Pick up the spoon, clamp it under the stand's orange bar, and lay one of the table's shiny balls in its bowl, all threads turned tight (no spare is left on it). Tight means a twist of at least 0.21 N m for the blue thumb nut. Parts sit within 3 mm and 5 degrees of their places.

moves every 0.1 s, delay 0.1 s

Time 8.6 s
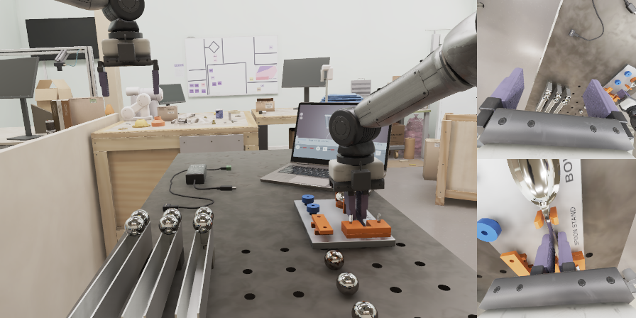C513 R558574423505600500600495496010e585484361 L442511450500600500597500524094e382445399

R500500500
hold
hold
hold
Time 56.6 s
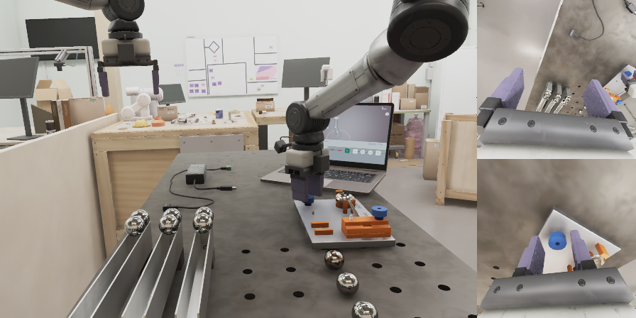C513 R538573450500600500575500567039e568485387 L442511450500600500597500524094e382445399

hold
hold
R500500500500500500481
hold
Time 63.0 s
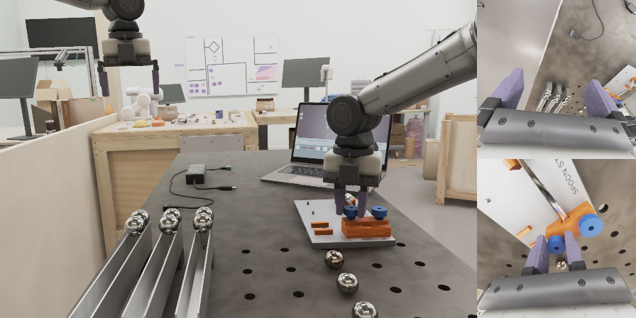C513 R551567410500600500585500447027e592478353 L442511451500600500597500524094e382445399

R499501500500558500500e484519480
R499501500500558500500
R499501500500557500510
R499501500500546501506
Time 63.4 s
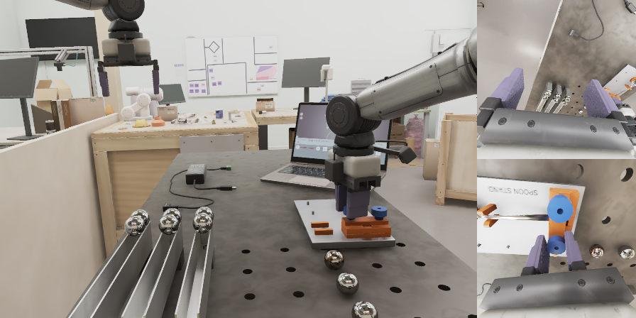C513 R551567410500600500515500401027e585487344 L442511450500600500597500524094e382445399

R499501500500532501500
R499501500500510500500
R500501500500489500500
R501500501500467500500e518486514
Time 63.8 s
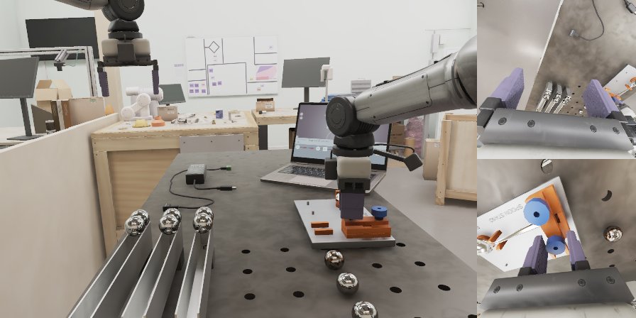C513 R550568409500600500482500402033e579492339 L442511450500600500597500524094e382445399

R500500500500451500500
R500499501500444500500
R500499500500443500500
R500500500500443501500
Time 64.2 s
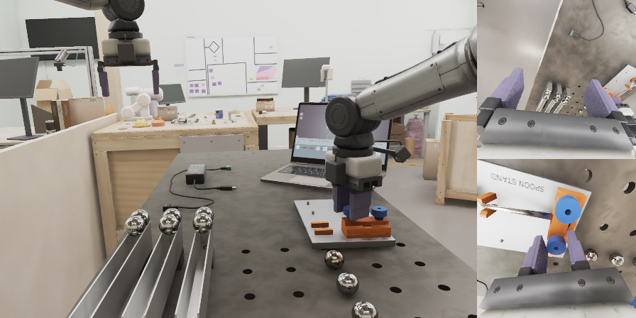C513 R551568410501600500541500409033e587485346 L442511450500600500597500524094e382445399

R500500500500443501500
R500500500500444500500
R500500500500444500500
R500500500499443500500
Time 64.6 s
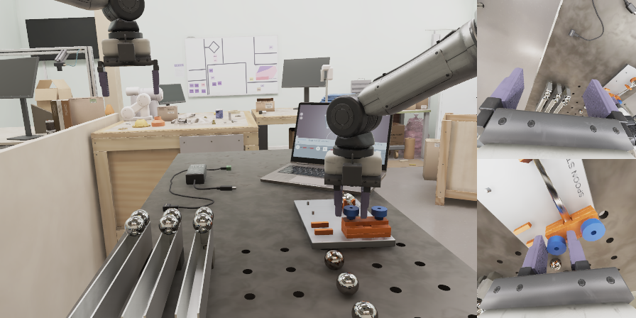C513 R551568409500600500598500480033e592478354 L442511450500600500597500524094e382445399

R500500500500443500500
R500500500500444500500
R500500500500444500500
R500499501500443500500
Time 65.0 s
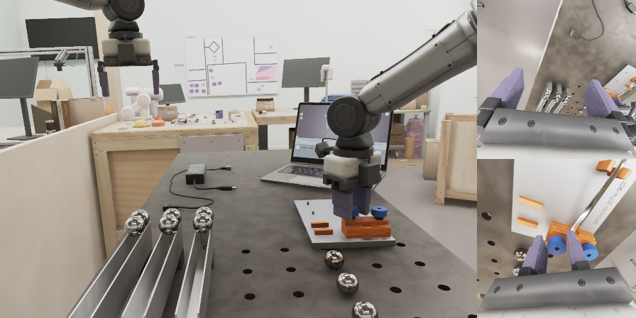C513 R551568409500600500586500551033e595472362 L442511450500600500597500524094e382445399

R500499500500443500500
R500500500500444500500
R500500500499443500500
R500500500500443500500
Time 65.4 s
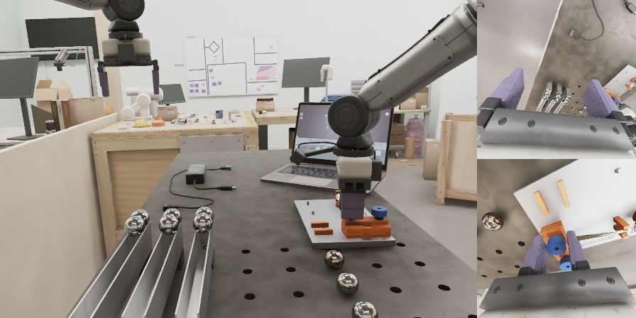C513 R551568410500600500510500600033e596468367 L442511450500600500597500524094e382445399

R500500500500444500500
R500500499500443500500
R500500500500443500500
R500500500500443500500
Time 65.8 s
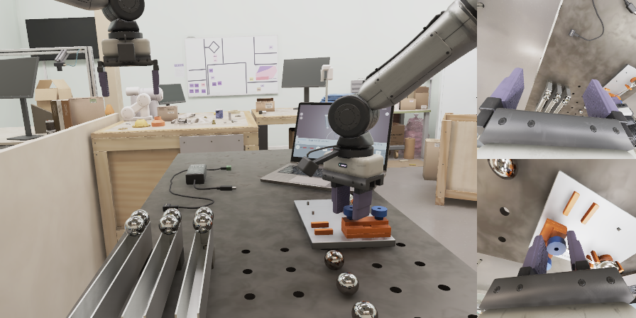C513 R551568409500600500432500573033e596465372 L442511450500600500597500524094e382445399

R500500500500444500500
R500500500500444500500
R500500500500443500500
R500500500500443500500
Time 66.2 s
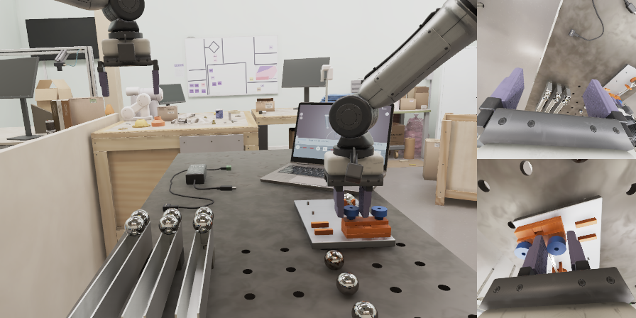C513 R551568410500600500400500509033e596462376 L442511450500600500597500524094e382445399

R500500500500445500485
R500500500500455500500
R500500500500468500500
R500500500500483500500
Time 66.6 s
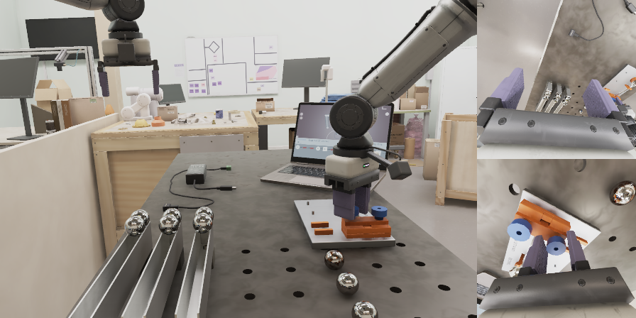C513 R551568410500600500422500437033e595460380 L442511451500600500597500524094e382445399

R500500500500494500500
hold
hold
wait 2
R500500500500508500500
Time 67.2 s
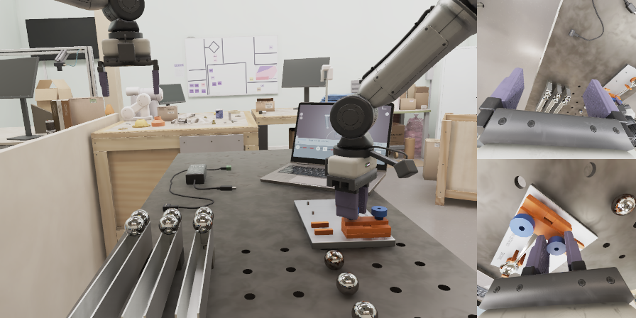C513 R551568410500600500433500425027e595459380 L442511450500600500597500524094e382445399

R500500500500518500500
R500500500500534500500
R500500500500549500500
R500500500500556500500
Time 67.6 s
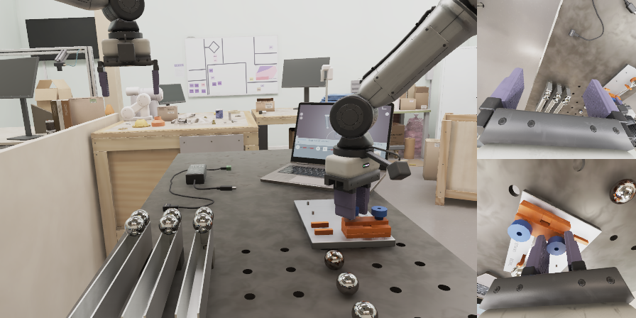C513 R551568410500600500421500439027e596460379 L442511450500600500597500524094e382445399

R500500500500556500500
R500500500500556500500
R500500500500557500500
R500500500500557500500
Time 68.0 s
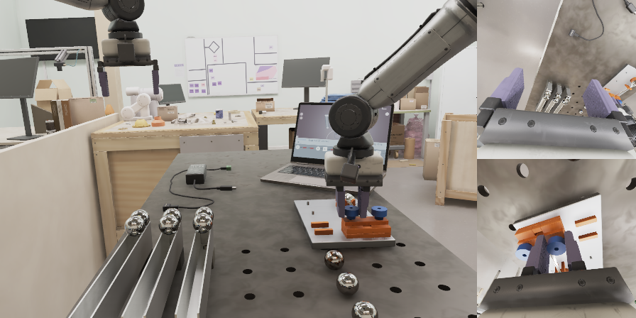C513 R551568410500600500403500525027e596463375 L442511450500600500597500524094e382445399

R500500500500556500500
R500500500500556500500
R500500500500557500500
R500500500500557500500
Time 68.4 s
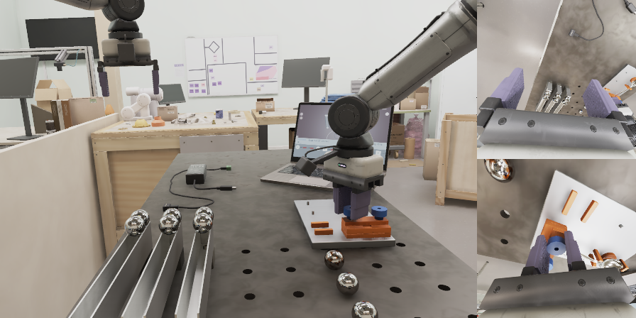C513 R551568410500600500454500589027e596465371 L442511450500600500597500524094e382445399

R500500500500557500500
R500500500500556500500
R500500500500557500500
R500500500500557500500
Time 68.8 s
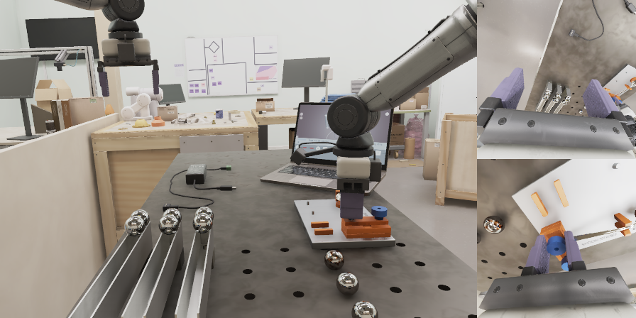C513 R551568410500600500536500593027e596469366 L442511450500600500597500524094e382445399

R500500500500556500500
R500500500500556500500
R500500500500557500500
R500500500500557500500e495510486
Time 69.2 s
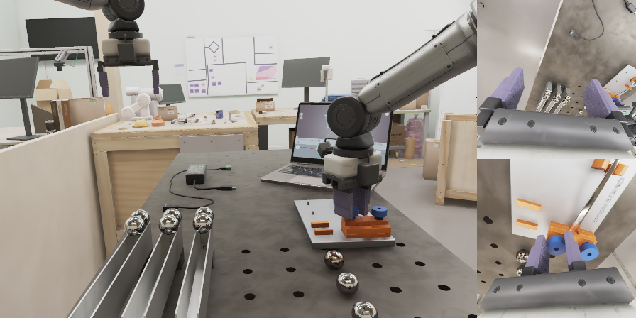C513 R551568410500600500593500536027e595473360 L442511450500600500597500524094e382445399

R500500500500556500500
R500500500500556500500
R500500500500556500500
R500500500500556500500
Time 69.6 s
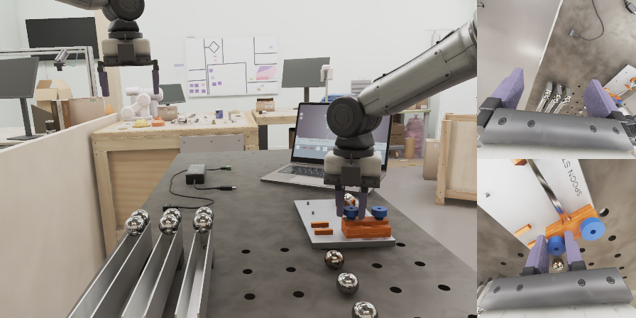C513 R551568410500600500589500455027e592478354 L442511450500600500597500524094e382445399

R499500500500557500500
R499500500500557500500
R499500500500554500510
R500500500500545500506e483516484
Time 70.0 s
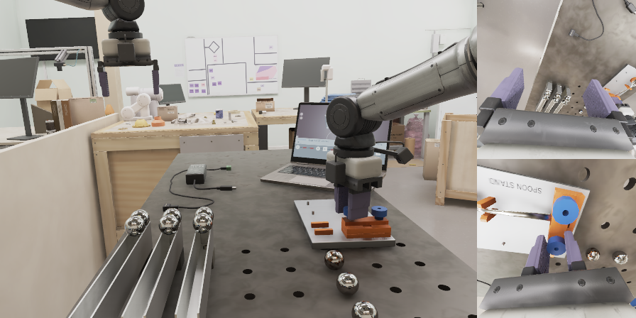C513 R551568410500600500526500403027e585487344 L442511450500600500597500524094e382445399

R500500500500532500500
R500500500500510500500
R499500500500488500500
R500500501500467500500
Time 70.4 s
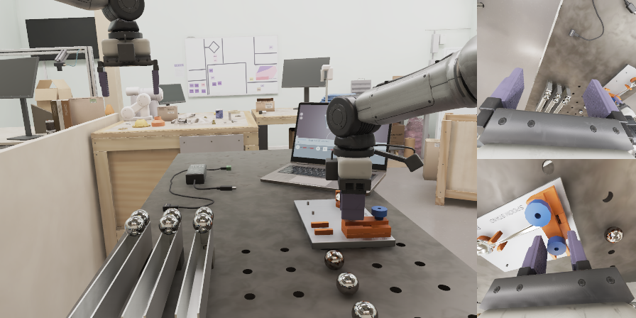C513 R551568410500600500479500402035e580491339 L442511450500600500597500524094e382445399

R500499500500451500500
R500499500500444500500
R500500500500443500500
R500500500499443500500
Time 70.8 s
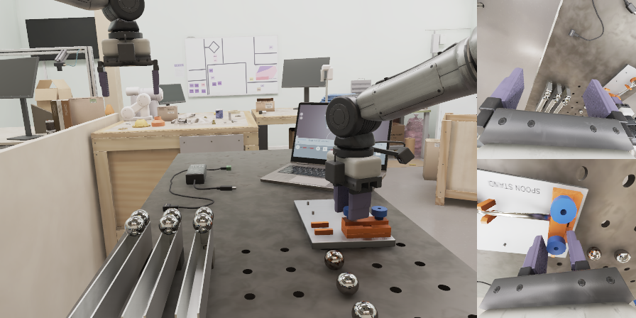C513 R551568410500600500542500409033e587485346 L442511450500600500597500524094e382445399

R500500500499443500500
R500500500500444501500
R500500500500444501500
R500499500500443500500
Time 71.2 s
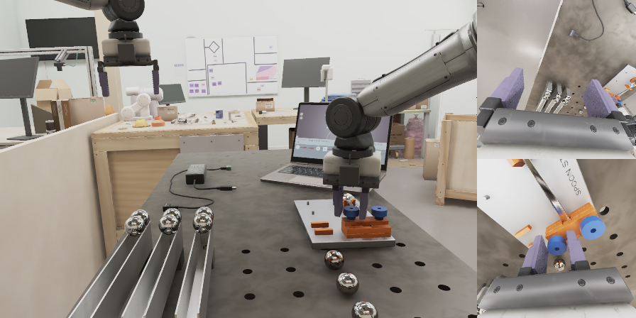C513 R551568410500600500596500471033e592478355 L442511451500600500597500524094e382445399

R500499501500443500500
R500500500500443500500
R500500500500443500500
R500500500500443500500
